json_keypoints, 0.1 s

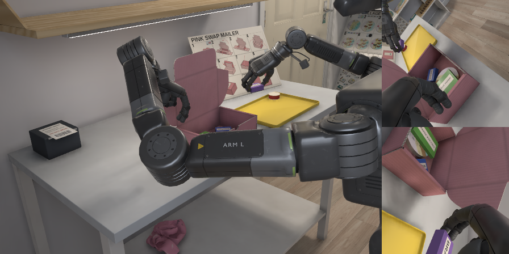R 616 -274 127, 48 -21 -85, 35 94 -3, 50, tips 15 15 124, 24 80 125, 6 80 125, -10 43 56, -22 42 51. L 563 194 156, 14 3 -99, 15 99 5, 50, tips 15 -14 124, 24 -80 125, 7 -79 125, -10 -40 67, -22 -39 60. Base. Camera -177 835 549, 66 -64 -39, -71 -70 -5
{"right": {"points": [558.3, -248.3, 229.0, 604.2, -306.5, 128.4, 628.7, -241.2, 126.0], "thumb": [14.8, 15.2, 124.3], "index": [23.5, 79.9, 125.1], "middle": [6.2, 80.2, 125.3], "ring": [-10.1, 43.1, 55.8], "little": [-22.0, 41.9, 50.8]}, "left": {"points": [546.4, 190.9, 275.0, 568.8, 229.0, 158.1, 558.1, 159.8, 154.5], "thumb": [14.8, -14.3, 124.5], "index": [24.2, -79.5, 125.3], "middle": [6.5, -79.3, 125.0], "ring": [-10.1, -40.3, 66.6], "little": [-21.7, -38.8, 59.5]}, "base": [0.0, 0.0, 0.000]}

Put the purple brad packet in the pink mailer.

{"right": {"points": [540.4, -182.2, 244.1, 582.2, -237.8, 142.6, 607.7, -189.0, 141.3], "thumb": [15.3, 33.1, 121.3], "index": [23.0, 70.8, 124.1], "middle": [5.5, 70.2, 123.4], "ring": [-10.2, 43.4, 55.7], "little": [-21.6, 41.9, 50.7]}, "left": {"points": [546.1, 190.9, 275.0, 568.6, 228.8, 158.0, 557.9, 159.9, 154.5], "thumb": [14.9, -14.7, 124.5], "index": [24.2, -79.6, 125.3], "ring": [-9.9, -40.4, 67.0], "little": [-21.5, -38.8, 59.5]}, "base": [0.1, 0.0, 0.000]}
